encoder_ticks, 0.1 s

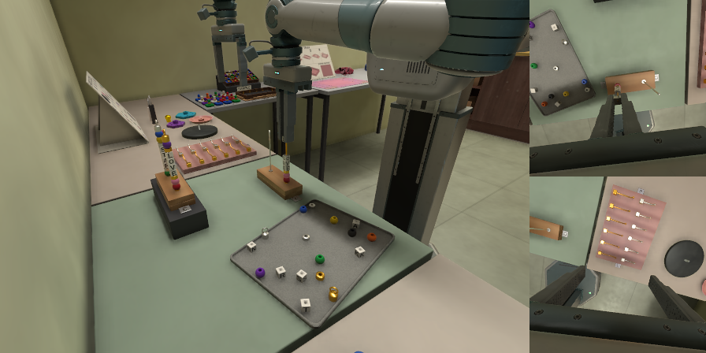R joints -19 126 14 121 116 -67 37, 459 -422 254, 0 0 -100, 0 -100 0, 128. L joints 87 8 -84 99 -92 96 -97, 532 -71 165, 0 0 -100, -14 -99 0, 14. Torso joints 689. Base. Camera 970 408 400, -53 -70 -47, -78 62 -4
1831,3477,2209,3429,3366,1291,2464,128,3043,2139,1097,3174,1003,3142,940,14,689,0,0,2048

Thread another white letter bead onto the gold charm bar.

1831,3477,2209,3429,3366,1291,2464,128,3038,2139,1094,3174,998,3138,939,10,689,0,0,2048
